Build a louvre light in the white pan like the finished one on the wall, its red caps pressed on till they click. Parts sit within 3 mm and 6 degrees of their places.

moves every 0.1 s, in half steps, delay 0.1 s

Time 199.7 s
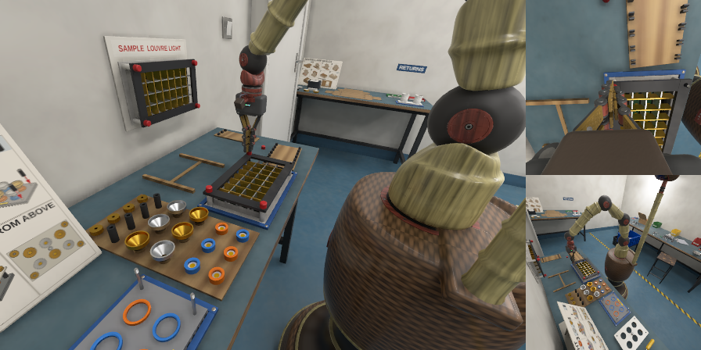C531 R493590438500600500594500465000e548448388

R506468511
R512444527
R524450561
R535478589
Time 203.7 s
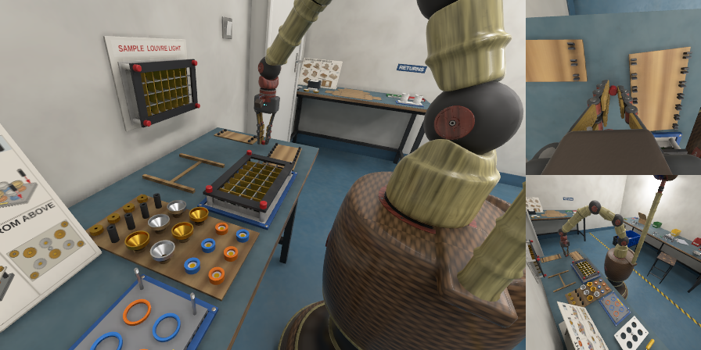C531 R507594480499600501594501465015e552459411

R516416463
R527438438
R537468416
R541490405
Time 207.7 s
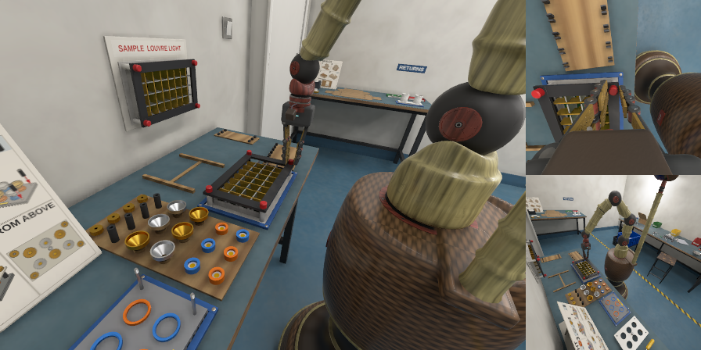C531 R530591425499600499593500464023e569438377

R501482498502500501500
R501484498
R501490498
hold
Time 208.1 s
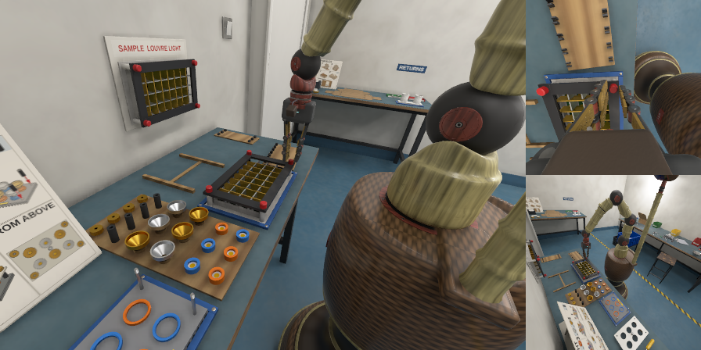C531 R530589425499600500593501464023e570436375

hold
R500498500500500500477
hold
R503496499
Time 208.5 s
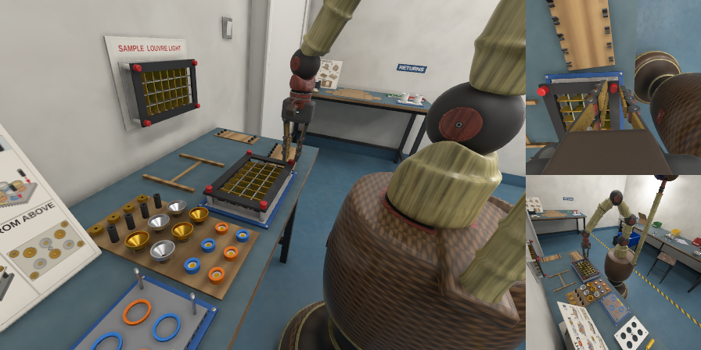C531 R530589425499600500593501464023e570436375

hold
hold
hold
hold
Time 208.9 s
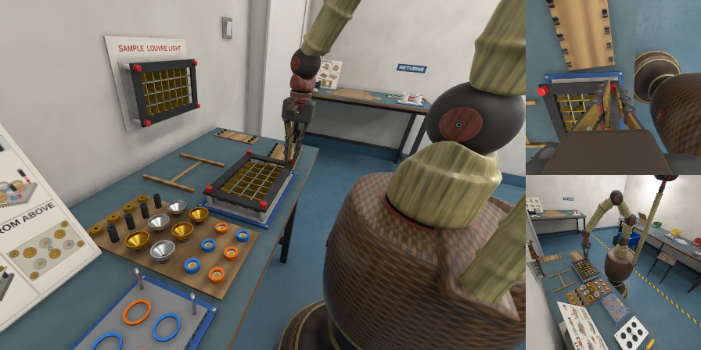C531 R530589425499600500593501464002e570436375

hold
R501502498
R501512498
R501520498
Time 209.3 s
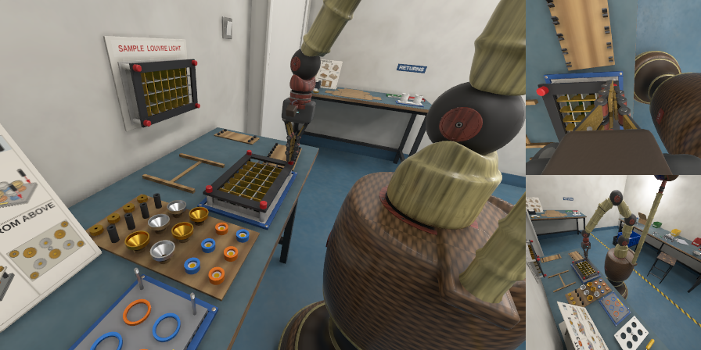C531 R530590425499600500593501464000e569437376

R503524499
R501528498
hold
hold
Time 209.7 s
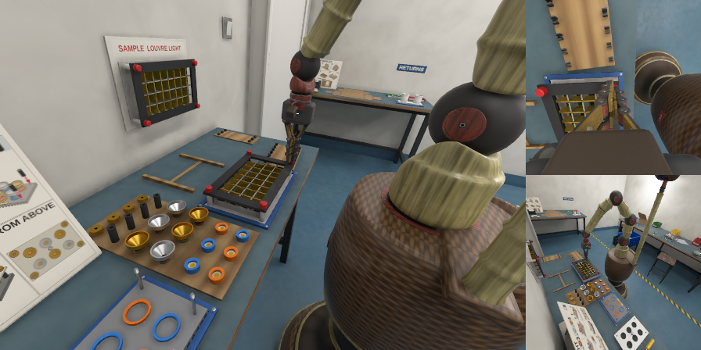C531 R530590425499600501593501464000e569437377

R503514499
R503498499
R501468498
R500434496500500500540
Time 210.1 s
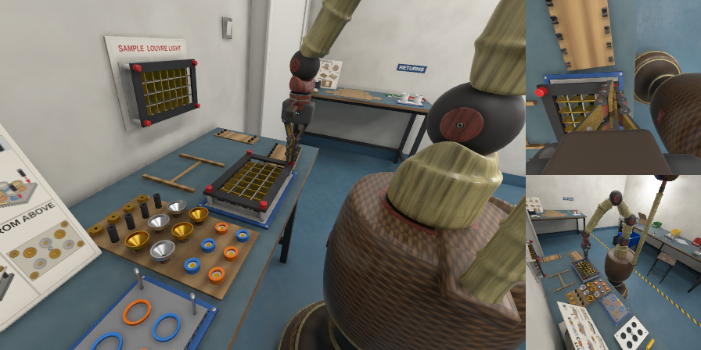C531 R529588425499600500593501464000e570436375

R500406485500500500540
R498396475500500500540
R490400472501500498540
R489412471499500497540
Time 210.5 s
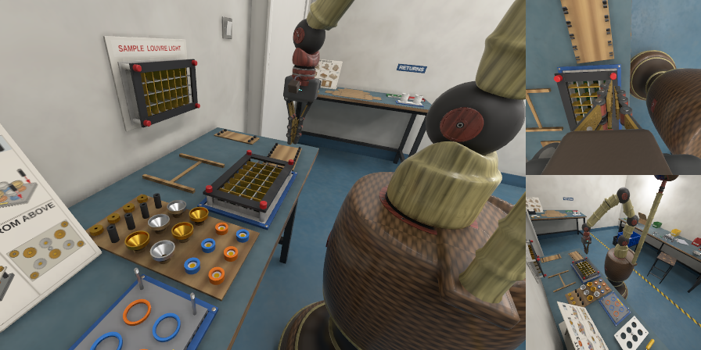C531 R529568420499600501593501464010e580429361

R491436476498500499540
R496458485
R499478493498500499500
hold
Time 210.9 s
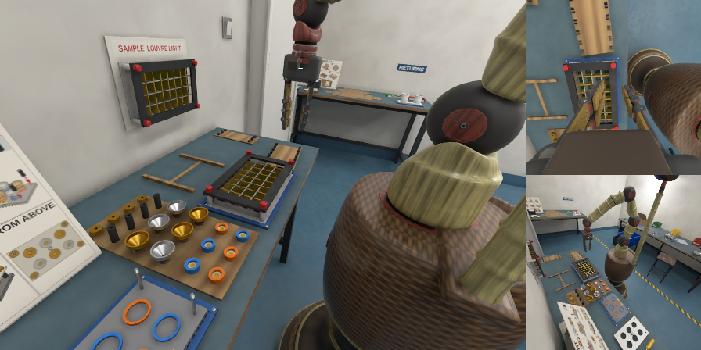C531 R527558417500600501593500464045e584427355

hold
hold
hold
hold
hold
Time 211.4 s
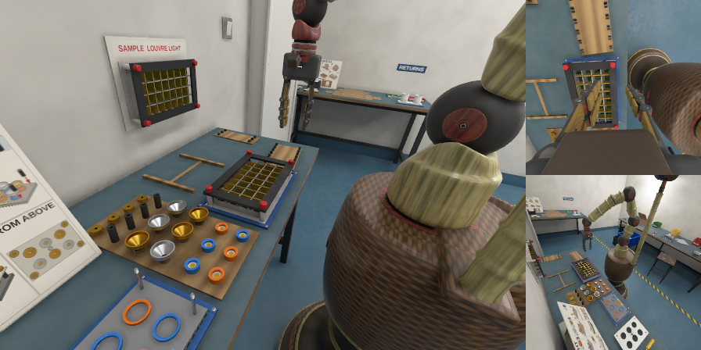C531 R527558417500600500593500464050e584427356

hold
R504498502
hold
hold
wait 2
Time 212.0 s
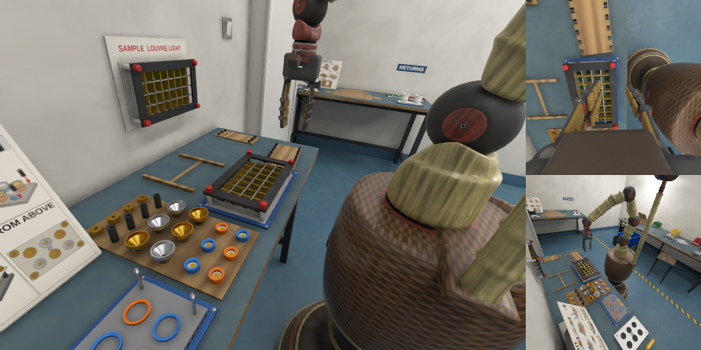C531 R527558417500600500593500464050e584427356

hold
hold
hold
hold
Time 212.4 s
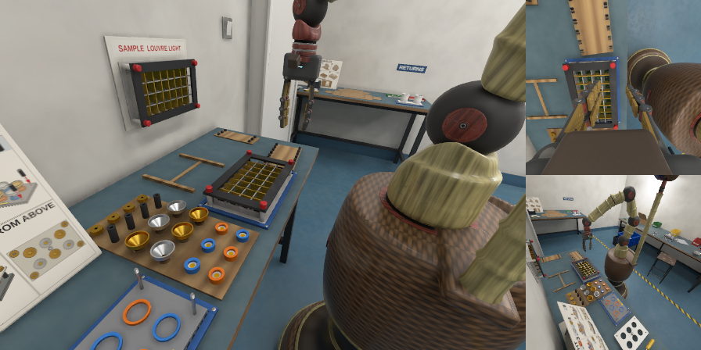C531 R527558417500600500593500464050e584427356

hold
hold
hold
hold
